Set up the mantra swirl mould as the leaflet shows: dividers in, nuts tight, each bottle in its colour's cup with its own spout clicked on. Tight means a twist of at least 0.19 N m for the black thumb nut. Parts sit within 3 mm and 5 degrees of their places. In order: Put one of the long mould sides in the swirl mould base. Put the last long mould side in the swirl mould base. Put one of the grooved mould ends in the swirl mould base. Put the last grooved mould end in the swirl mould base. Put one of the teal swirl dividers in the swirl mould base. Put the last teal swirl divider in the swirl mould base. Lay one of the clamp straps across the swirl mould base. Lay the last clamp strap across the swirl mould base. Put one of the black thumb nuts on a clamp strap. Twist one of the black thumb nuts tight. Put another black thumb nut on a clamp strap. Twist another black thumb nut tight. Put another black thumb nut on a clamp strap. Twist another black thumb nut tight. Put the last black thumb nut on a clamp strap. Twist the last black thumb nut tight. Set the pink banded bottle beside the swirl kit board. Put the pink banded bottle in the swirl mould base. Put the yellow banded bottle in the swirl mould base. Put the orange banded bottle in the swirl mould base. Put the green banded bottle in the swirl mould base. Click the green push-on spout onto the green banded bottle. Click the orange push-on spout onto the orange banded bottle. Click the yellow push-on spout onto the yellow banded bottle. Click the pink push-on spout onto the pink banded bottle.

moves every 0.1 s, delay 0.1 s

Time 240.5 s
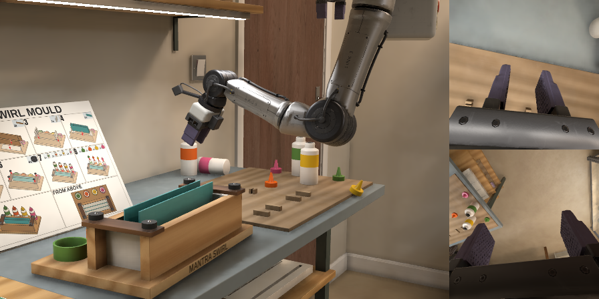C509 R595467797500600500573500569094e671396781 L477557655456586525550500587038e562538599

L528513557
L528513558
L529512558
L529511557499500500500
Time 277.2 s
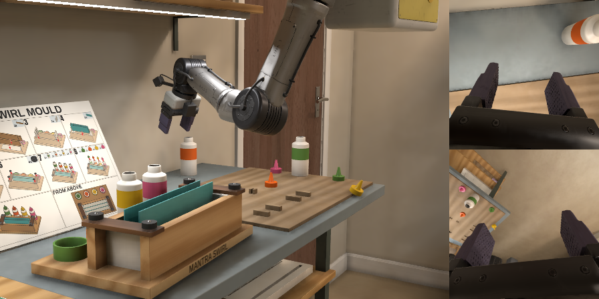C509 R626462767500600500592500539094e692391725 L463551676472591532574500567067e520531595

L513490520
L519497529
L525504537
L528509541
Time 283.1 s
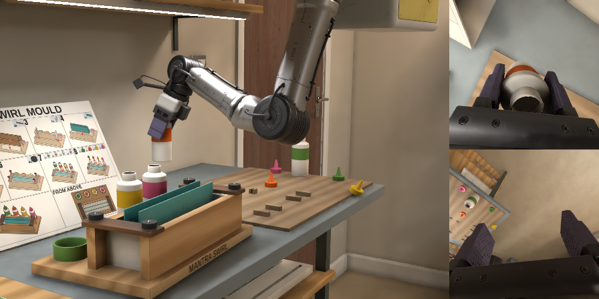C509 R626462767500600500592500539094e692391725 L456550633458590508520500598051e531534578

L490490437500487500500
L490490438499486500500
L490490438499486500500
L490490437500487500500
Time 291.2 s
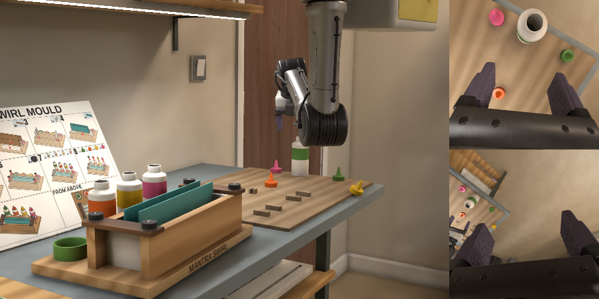C509 R626462767500600500592500539094e692391725 L552553687512591540596501471074e556538591

L503513506501501499500
hold
L500501500500500500500
L500500500
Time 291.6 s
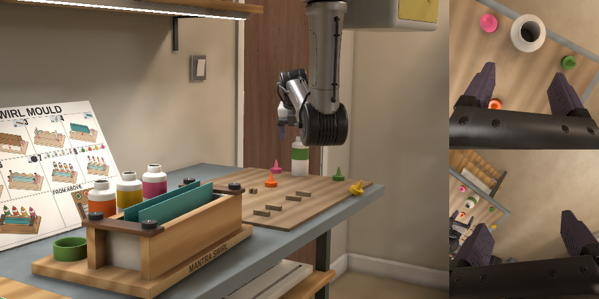C509 R626462767500600500592500539094e692391725 L554559690513590541595500470074e556538592

hold
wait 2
L504502513
L507504525
L508508529e507497526
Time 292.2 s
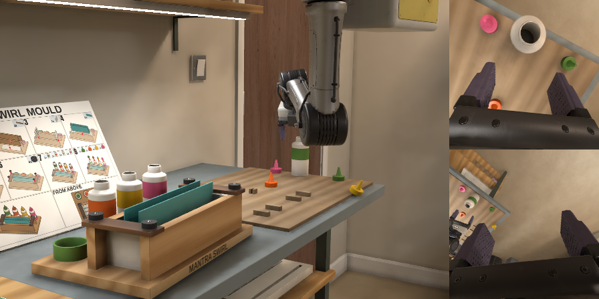C509 R626462767500600500592500539094e692391725 L555560692513591540595500470074e557538594

L507515525
L506522520
L504525515
L503524510
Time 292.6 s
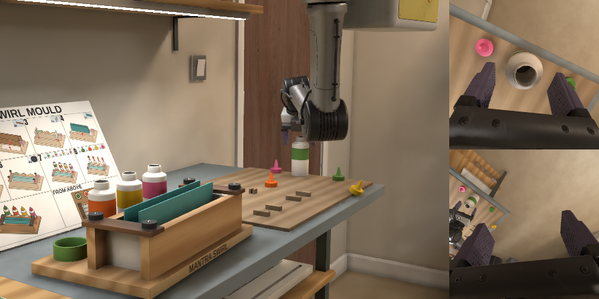C509 R626462767500600500592500539094e692391725 L558566703513591540595500470074e559536604

L503519508
L501511504
L500503501
hold
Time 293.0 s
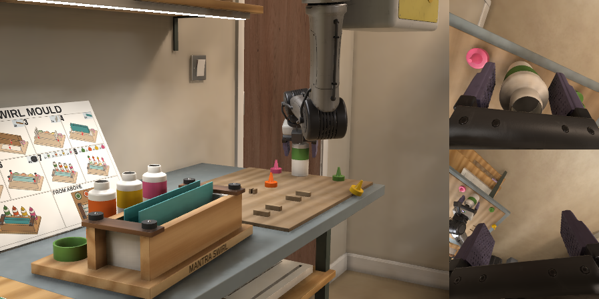C509 R626462767500600500592500539094e692391725 L559574707513591541595500470074e559536606

L500500500500500500469
L500500500
hold
hold
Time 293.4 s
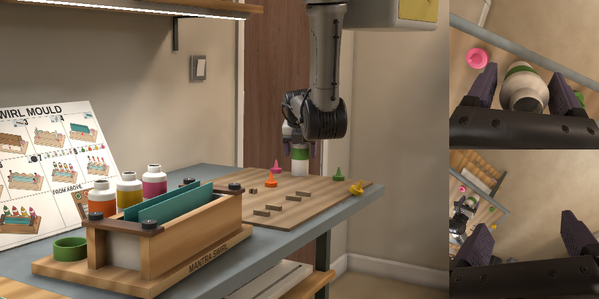C509 R626462767500600500592500539094e692391725 L559574707513591541595500470065e559536606

hold
hold
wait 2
L500495500500500500493
L500487500500500500504
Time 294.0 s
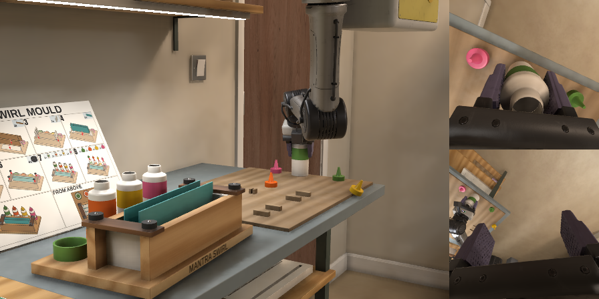C509 R626462767500600500592500539094e692391725 L559574707513591541595500470050e559536606

L498469498
L495455493500499500500
L486461479500493500500
L476474465500487500500
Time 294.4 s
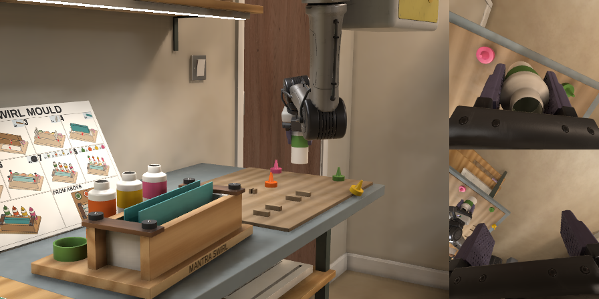C509 R626462767500600500592500539094e692391725 L558562705512590541596500471050e559536606

L469485454499483500500
L465490449499481500500e508502458
L464492446500480500500
L463493444500479501500
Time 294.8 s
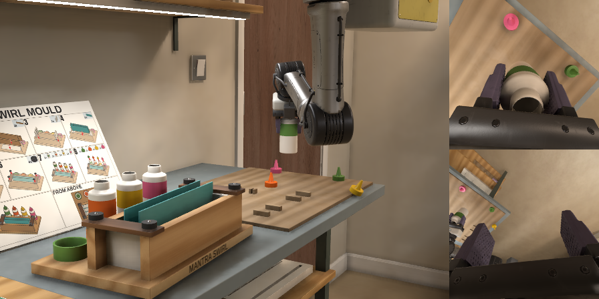C509 R626462767500600500592500539094e692391725 L545553687503590542600500494050e560537592

L461493444499480501500
L462493444499480500500
L462492444500480500500
L463493444500480500500e508491463
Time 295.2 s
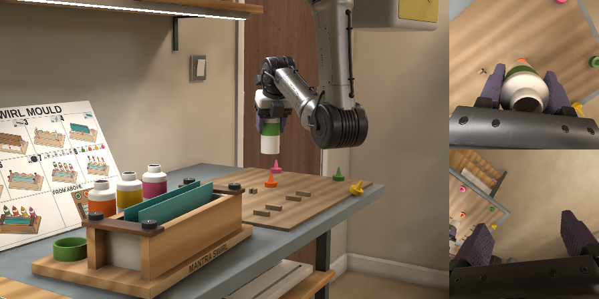C509 R626462767500600500592500539094e692391725 L529550663490591541597500524050e562536572

L462493444500480500500
L462492443499479500500
L462492443499479501500
L462493443500480501500
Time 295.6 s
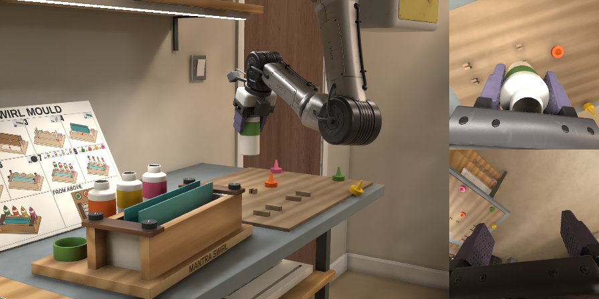C509 R626462767500600500592500539094e692391725 L513546639479591536586500552050e565531557

L463492443500480500500
L463492443499480500500e504489481
L463493443499480500500e503491485
L463493443499479501500
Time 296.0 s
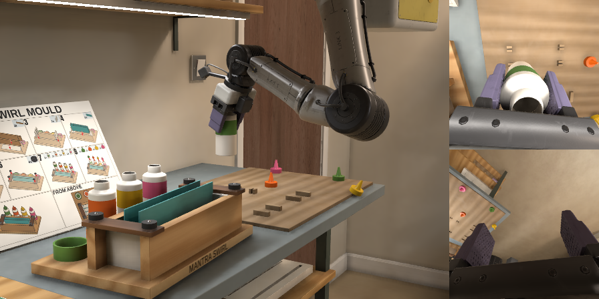C509 R626462767500600500592500539094e692391725 L497543614469591528567500575050e566526546

L462492443500479501500
L463492443500480500500
L463492442499480500500
L463492442499480500500
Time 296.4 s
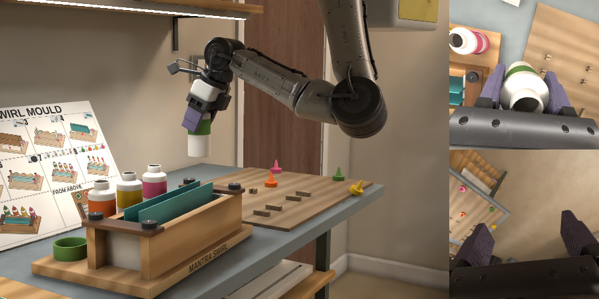C509 R626462767500600500592500539094e692391725 L483540592462591519544500590050e564523540

L463492443500480500500
L463492442500479500500
L464492442499479501500
L464492442499480501500
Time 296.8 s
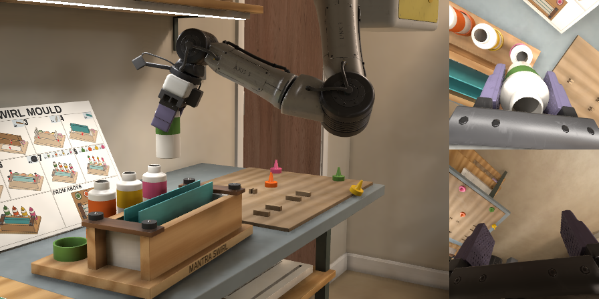C509 R626462767500600500592500539094e692391725 L465536564458591506512499599050e557521537

L464491443499480500500
L463491443499480500500
L464492442499480500500
L465492442500479500500
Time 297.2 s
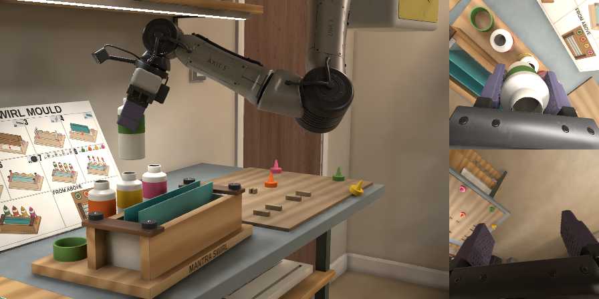C509 R626462767500600500592500539094e692391725 L449532539458591492482500598050e544519534

L466494444500479500500
L468499449499481500500
L475509460499485500500
L483519472499489501500
